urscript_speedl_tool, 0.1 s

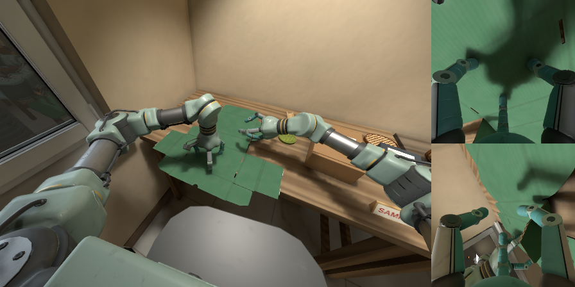R 137 408 510, -70 48 52, -19 58 -79, 59, tips 0 -38 146, 35 16 147, -32 18 147. L -27 478 400, 1 100 -1, -90 1 43, 95, tips 0 56 146, 49 -28 147, -48 -28 147. Base. Camera 495, 0 70 71, 100 0 0

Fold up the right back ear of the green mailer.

speedl(in_tool([-0.108, 0.055, -0.060, 0.06, -0.11, -0.10]), a=5) # right
rq_move(150) # right
set_thumb([0.000, 0.000, 0.000]) # right
set_index([-0.004, 0.005, -0.010]) # right
set_middle([0.000, 0.000, 0.000]) # right
speedl(in_tool([0.000, 0.000, 0.000, 0.00, 0.00, 0.00]), a=5) # left
rq_move(74) # left
set_thumb([0.000, 0.000, 0.000]) # left
set_index([0.000, 0.000, 0.000]) # left
set_middle([0.000, 0.000, 0.000]) # left
set_base([0.000, 0.000, 0.00])
